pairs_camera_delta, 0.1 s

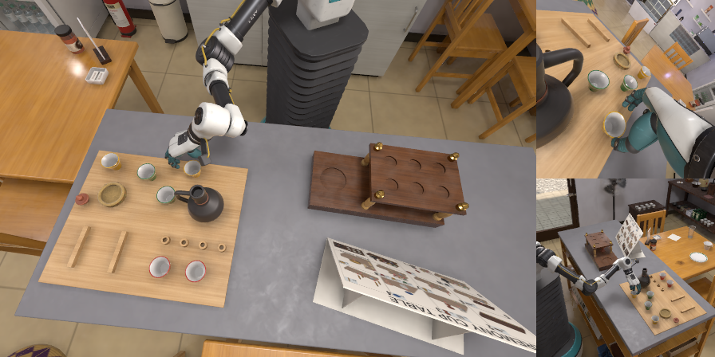R -250 -51 786, -3 40 92, -100 6 -5, 64, tips 15 7 124, 24 86 125, 6 86 125, -10 40 66, -22 39 60. Base. Camera 791, 3 -40 -91

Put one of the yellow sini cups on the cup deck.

position x=+0 y=+3 z=+5 grip=+1 thumb thumb_x=+0 thumb_y=+0 thumb_z=+0 index index_x=+0 index_y=-1 index_z=+1 middle middle_x=+0 middle_y=+0 middle_z=+0 ring ring_x=+0 ring_y=+0 ring_z=+0 little little_x=+0 little_y=+0 little_z=+0 | base forward=+0 left=+0 turn_left=+0.0
